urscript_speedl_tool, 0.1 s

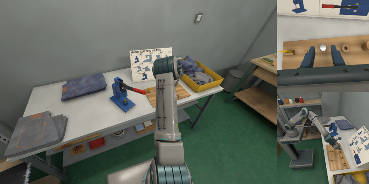R 219 629 806, -22 79 57, 93 0 36, 37. Base. Head -18 43. Camera 745, 0 69 73, 100 0 0

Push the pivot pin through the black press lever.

speedl(in_tool([-0.012, 0.000, 0.043, 0.00, 0.00, 0.00]), a=5)
rq_move(169)
set_base([0.000, 0.000, 0.00])
set_head([0.00, 0.00])
